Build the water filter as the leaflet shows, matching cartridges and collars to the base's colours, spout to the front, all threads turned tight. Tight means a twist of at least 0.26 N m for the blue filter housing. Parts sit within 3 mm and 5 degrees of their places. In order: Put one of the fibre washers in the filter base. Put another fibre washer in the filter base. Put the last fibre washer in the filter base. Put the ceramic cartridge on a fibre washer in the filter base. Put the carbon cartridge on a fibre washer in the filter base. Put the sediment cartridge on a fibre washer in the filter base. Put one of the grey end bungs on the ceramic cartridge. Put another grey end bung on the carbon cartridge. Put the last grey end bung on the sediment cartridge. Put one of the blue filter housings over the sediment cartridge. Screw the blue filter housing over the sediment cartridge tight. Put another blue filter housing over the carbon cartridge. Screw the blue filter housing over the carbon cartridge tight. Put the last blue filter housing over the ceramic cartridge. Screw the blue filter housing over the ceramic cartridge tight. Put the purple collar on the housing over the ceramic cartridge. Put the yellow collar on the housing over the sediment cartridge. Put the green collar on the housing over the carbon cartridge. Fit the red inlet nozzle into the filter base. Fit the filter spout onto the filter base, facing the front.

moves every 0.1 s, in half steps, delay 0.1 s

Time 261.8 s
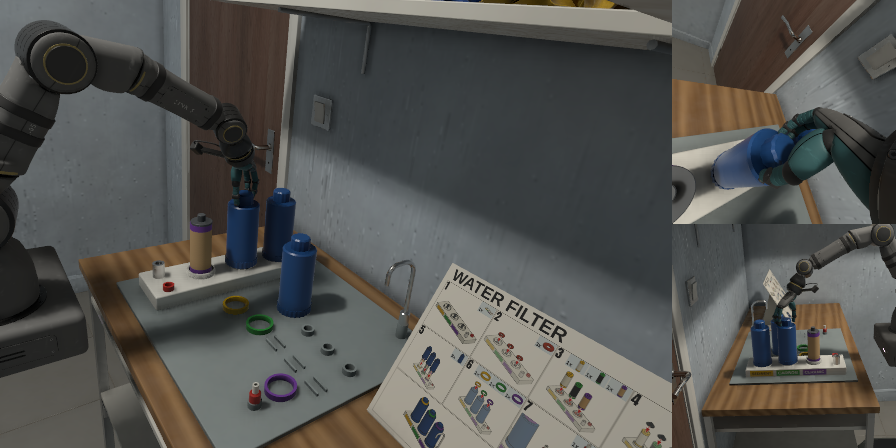C523 R457595503502600498519502598052t513507605i520572606m506572606e403521425

R504498498502366504500
R504500498502370504500
R502500499501378502500
R501502497499398503500
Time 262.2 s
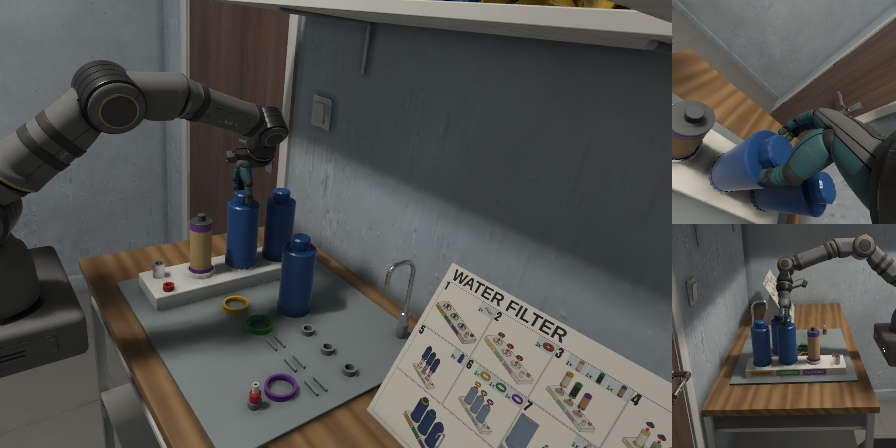C523 R457594503501600500443501582052t513507605i520572606m506572606e420535429

R500502496498436501500
hold
hold
Rt500504500i500497500m500495500
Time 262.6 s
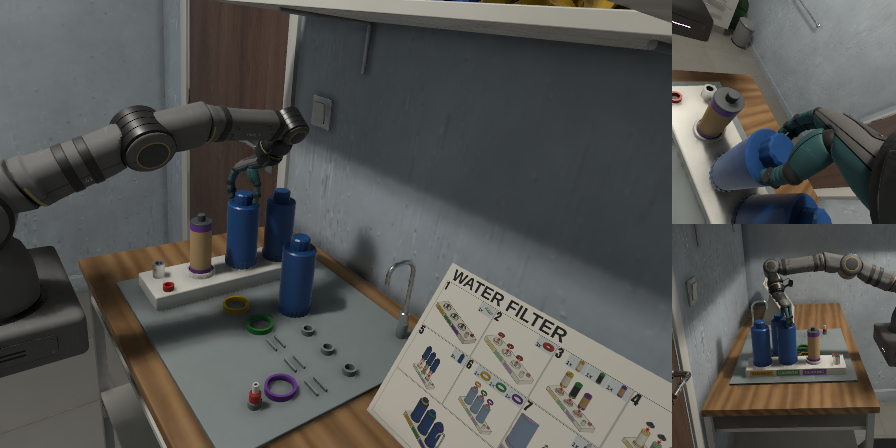C523 R458595503500600500412500548052t513507605i520572606m506572606e425550440

R500498500t500510500i500491500m500490500
Rt500511500i500489500m500488500
Rt500511500i500489500m500489500
Rt500498500m500500499
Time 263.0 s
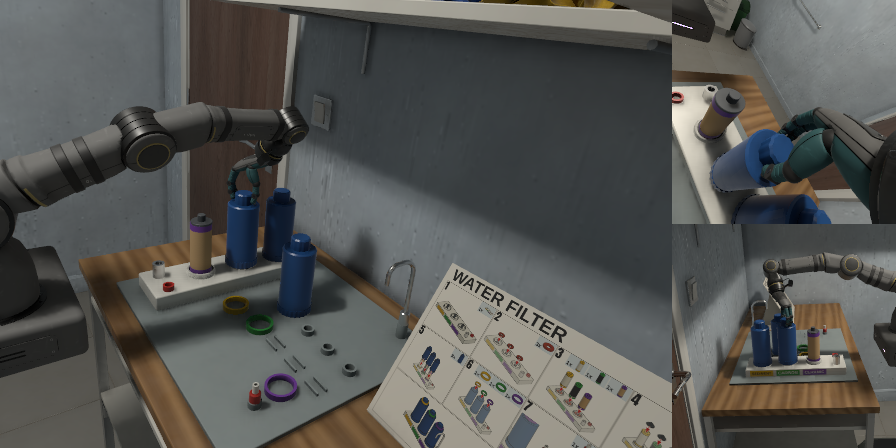C523 R457595503500600500412501548038t513513605i520565606m506564606e425550440

Rt500509499i499495499m500495498
Rt501523494i498490497m499489496
Rt502529491i498487496m499486495
Rt502524493i499489497m500488496
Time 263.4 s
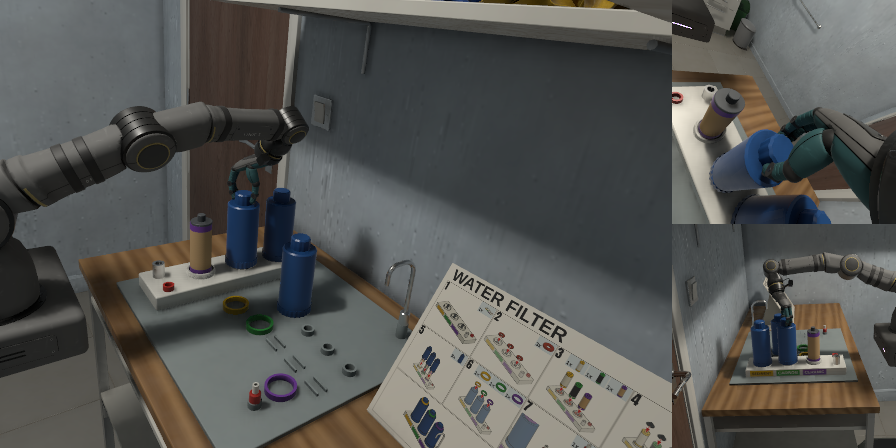C523 R457595503500600499412501548035t513515605i520562606m505562605e425550440

Rt502525493i499486497m500486496
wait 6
R501498497
hold
hold
R501498497500536500500
R501498497500574500500
R501498497500608500500
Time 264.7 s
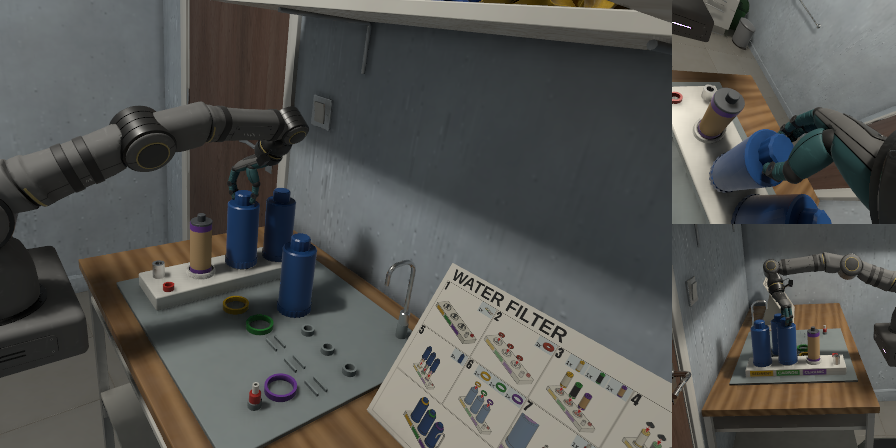C523 R457595503500600500414500552034t513515604i521562606m505562605e425549439

R501498497500624500500t502528492i497485496m500485495
R501498497500632500500t503531490i497483496m500484495
R501498497502636499500t504534488i497482495m499482494
R501498497502634499500
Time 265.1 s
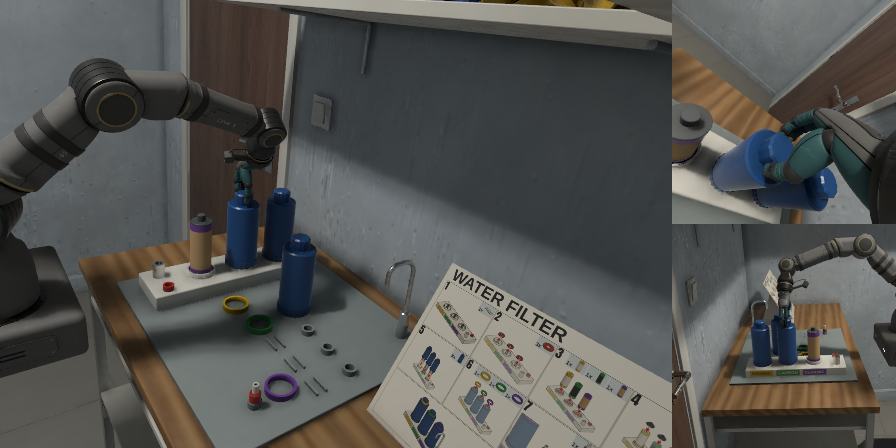C523 R457595503500600499466501594034t512515604i521561605m506562605e416529426

R500500496500630500500t505534488
R501500497500622500500m500482493
R499500498500614500500
R499500498500608500500
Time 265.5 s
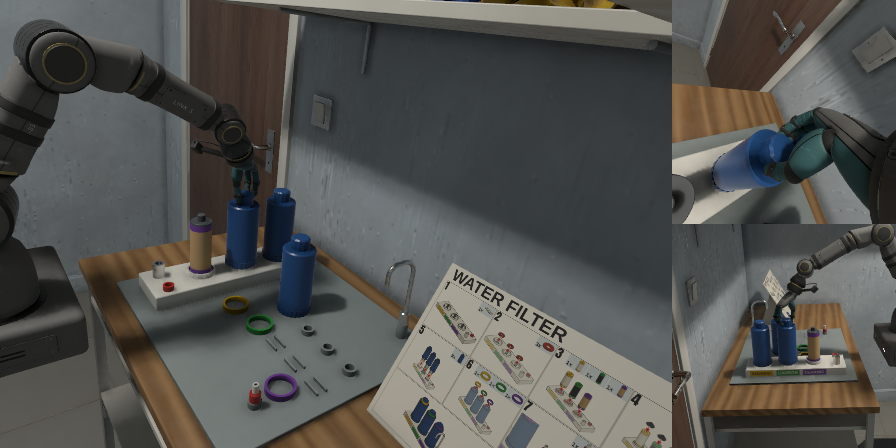C523 R458595503500600499542501591033t512516604i521561606m505562606e399519425

R499500498500608500500
R499500498499612498500
R499500498497618499500
R499498498497626497500e460544589
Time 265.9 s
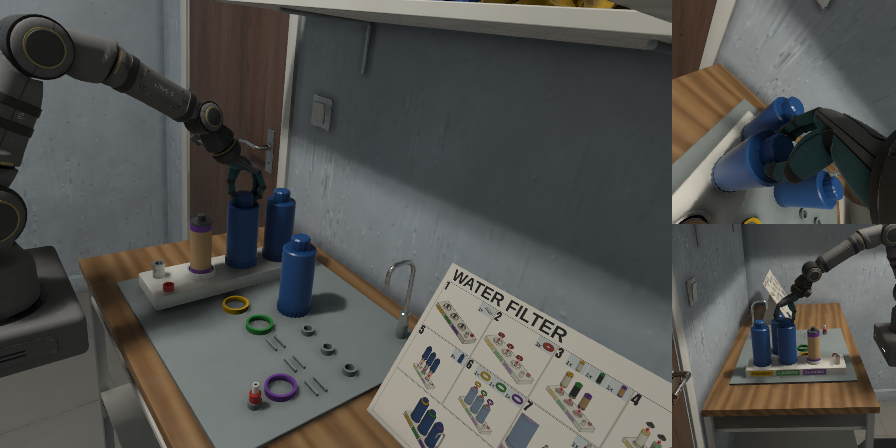C523 R458595503498600501588501547033t512516604i521561606m506562606e388518434

R500498500497632497500
R500498500497636497500
R500498500497636499500
R500498500499636498500
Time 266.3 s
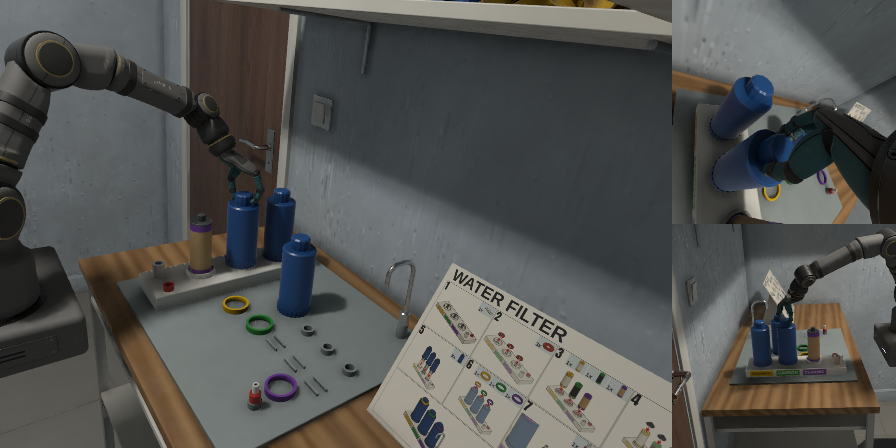C523 R458595503500600500596500472034t512515604i521561606m506562605e384527449

R497500499498610501500t503518496i498490498m499491497
R497500499498568501500t501500500i500501500m500499500
Rt501499500m500501500
Rt501499500i500502500m500501500
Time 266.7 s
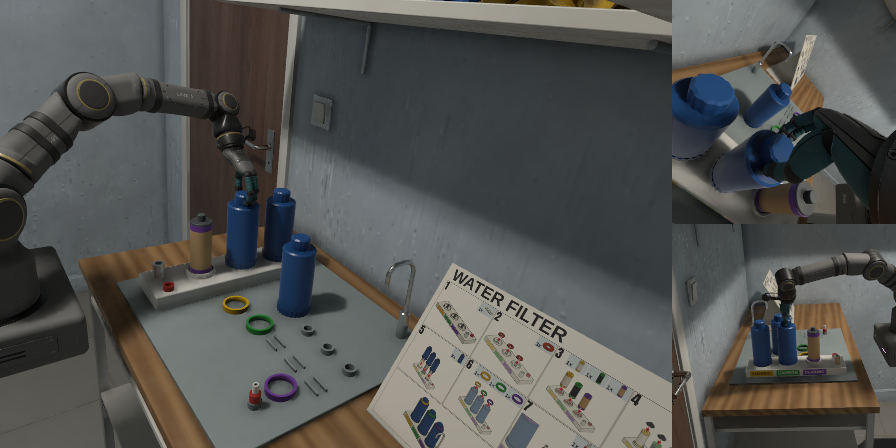C523 R458595503500600500558500418035t512514604i521562606m505563606e392543461

Rt501498500i500502500m500501500
Rt500497500i500502500m500502500
Rt500493499i499507499m500508499
Rt500493500i498509499m500510499
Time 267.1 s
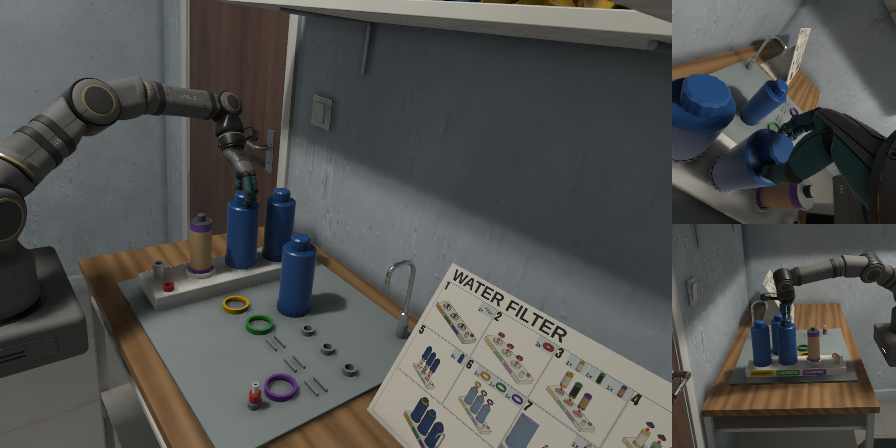C523 R457595503500600500555500417040t512512605i522565606m506565606e392544462

Rt500496500i499506500m500506500
Rm500501500
R502498499500476500500i500499500
R504498498500434500500
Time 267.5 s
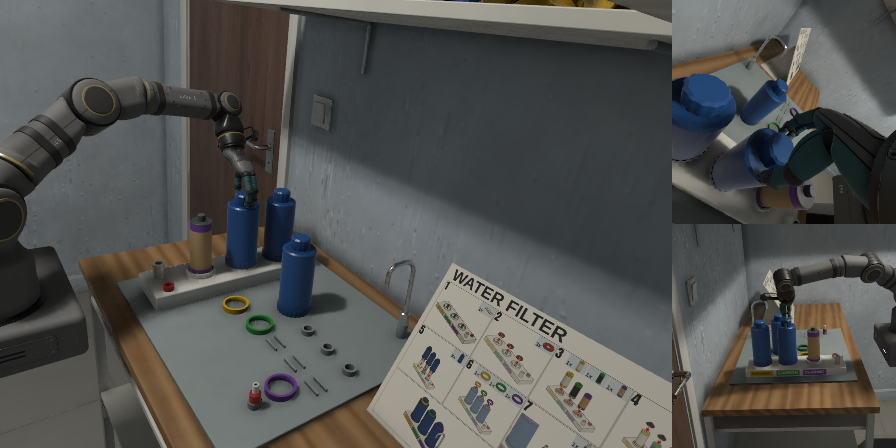C523 R457595503500600500555500417054t512506604i520573605m506573605e392544462

R501498497500394500500
R498498496500372500500
R499498498500366500500
R500500500500364500500
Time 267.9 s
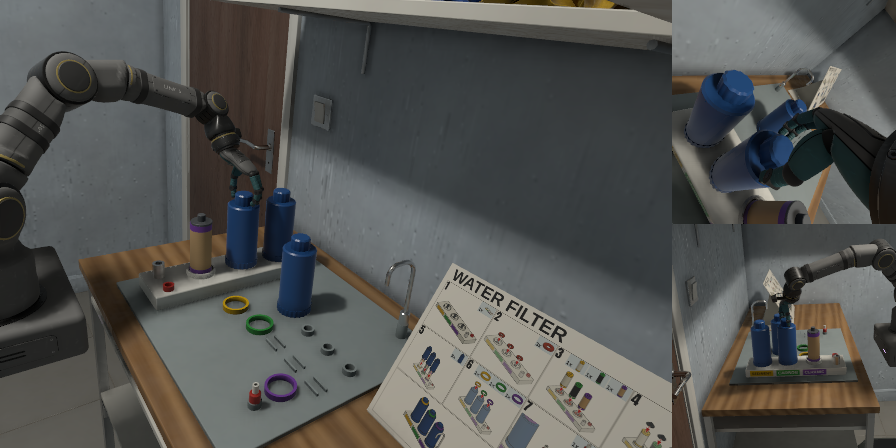C523 R458595503500600500589500454052t512506604i520571605m506572605e384531454

R500500500502368499500
R499500498503374501500
R501498497503380501500
R504498498500388500500
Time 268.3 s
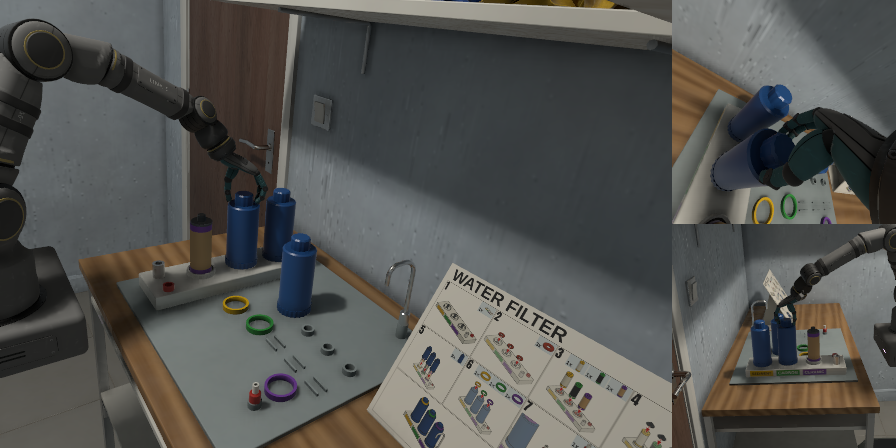C523 R457595503499600499595501531052t512506604i520571605m506572605e385520438

R506496498502394499500
R504498500502392499500
R504496500503386501500
R505496502503378501500
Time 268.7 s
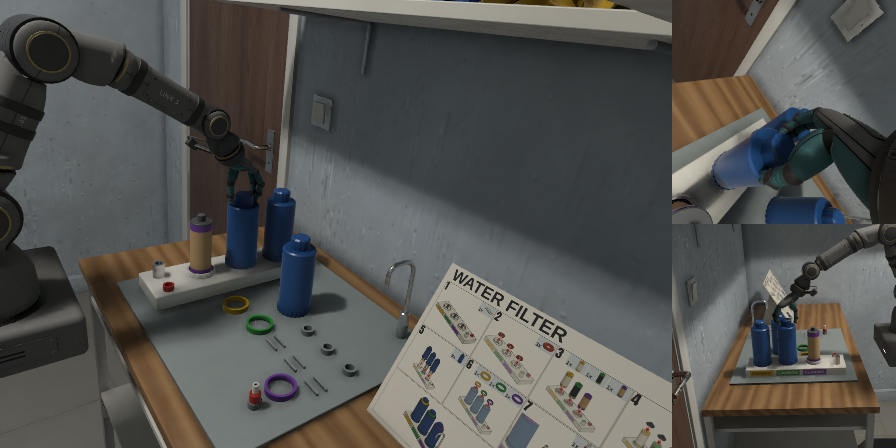C523 R457595503500600498557501582052t512506604i520571605m506572605e395518427

R503496503503372503500
R503496501504368505500
R502498499502366504500
R504498498502368504500
